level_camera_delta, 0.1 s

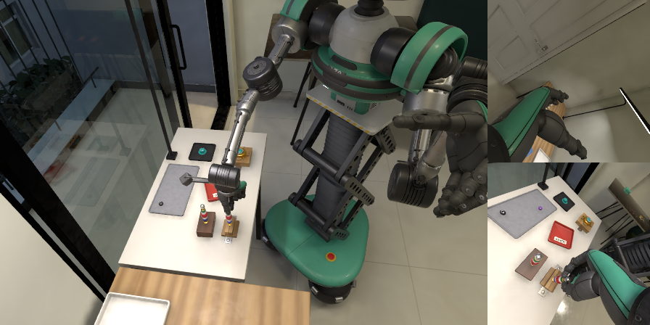R -80 798 573, -1 97 -23, 6 23 97, 4, tips 15 38 124, 24 57 125, 6 56 125, -11 42 56, -22 42 51. L 216 300 282, -93 -6 -36, -33 -31 89, 96, tips 15 12 123, 21 -106 124, 4 -106 125, -13 -107 122, -28 -104 102. Camera 912, -3 72 69, 100 4 0

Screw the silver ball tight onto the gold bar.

R499500501500506500496t502508498i499495498m500496498r500500500l500500500 L500500501
